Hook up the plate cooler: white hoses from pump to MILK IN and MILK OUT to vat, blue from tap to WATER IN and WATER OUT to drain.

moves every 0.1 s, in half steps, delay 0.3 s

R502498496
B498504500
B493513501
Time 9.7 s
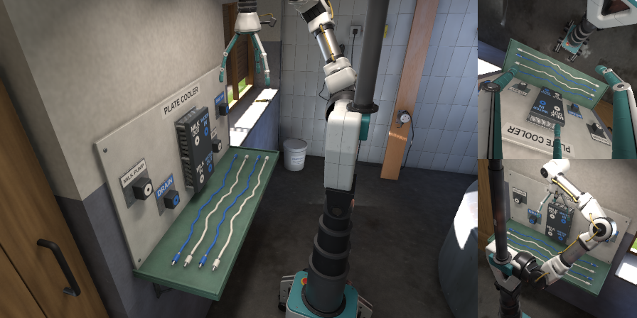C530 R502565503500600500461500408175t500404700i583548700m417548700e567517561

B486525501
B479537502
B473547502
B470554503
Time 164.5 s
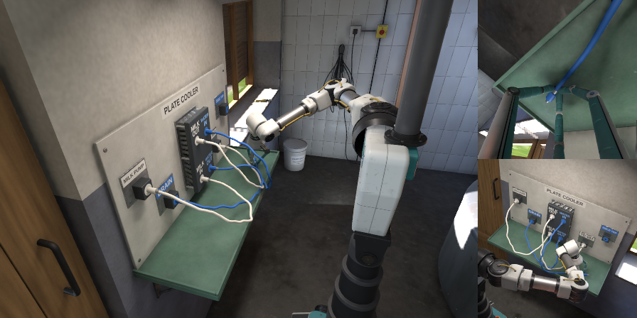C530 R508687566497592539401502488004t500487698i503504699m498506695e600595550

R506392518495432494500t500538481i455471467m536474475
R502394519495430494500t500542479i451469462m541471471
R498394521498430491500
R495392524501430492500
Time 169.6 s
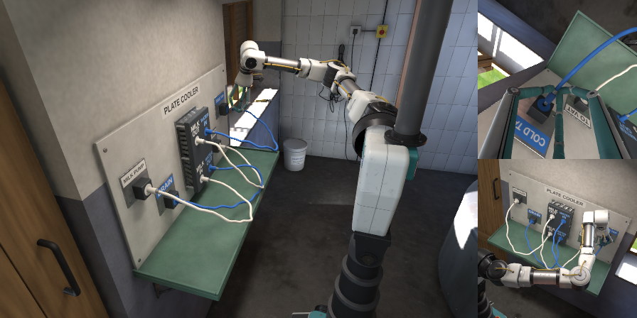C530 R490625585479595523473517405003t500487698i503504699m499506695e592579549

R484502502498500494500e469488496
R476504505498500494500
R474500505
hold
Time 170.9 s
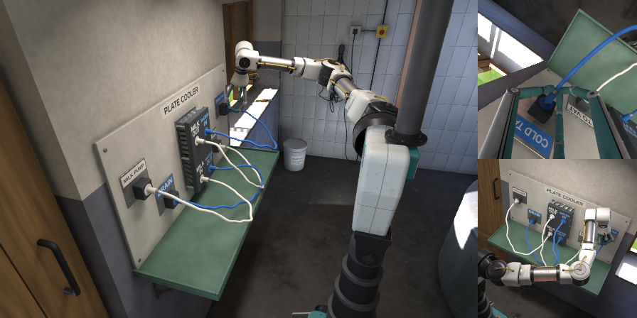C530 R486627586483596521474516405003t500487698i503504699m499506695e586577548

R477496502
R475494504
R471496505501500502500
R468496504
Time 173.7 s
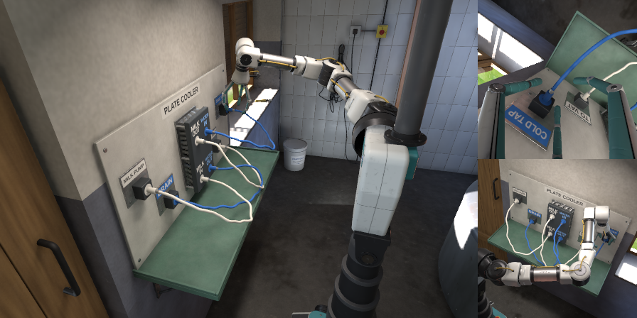C530 R489618583482596522473517405073t500457699i538522699m463521699e588576548

R577420469
R563440477
R538464484
hold
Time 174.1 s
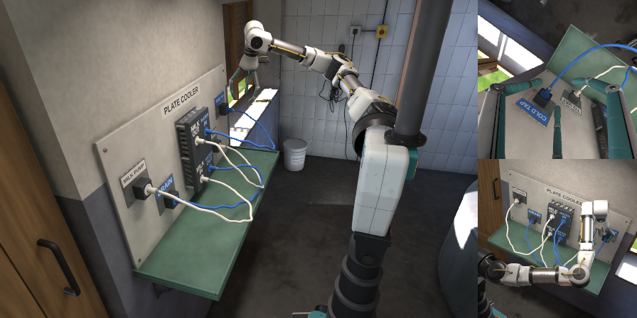C530 R500603578482596522473517405072t500457699i537521699m463521699e596572548

hold
hold
hold
hold
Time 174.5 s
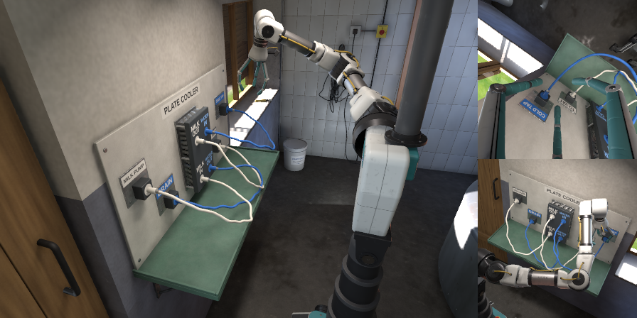C530 R507597576482596522473517405072t500457699i537521699m463521699e599572548

hold
hold
hold
hold
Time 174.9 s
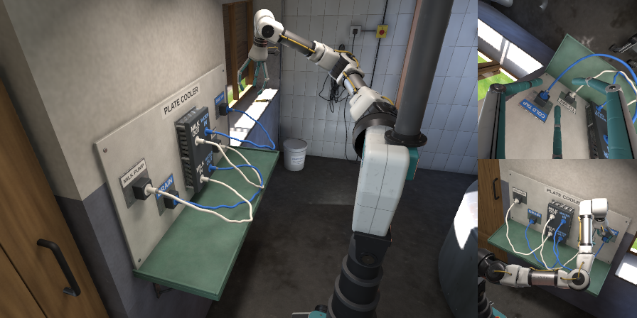C530 R507597576483596522473517405072t500457699i537521699m463521699e599572548

hold
hold
hold
hold
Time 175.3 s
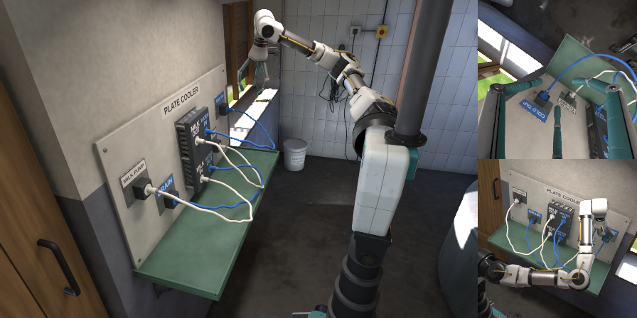C530 R507597576483596522473517405072t500457699i537521699m463521699e599572548

done
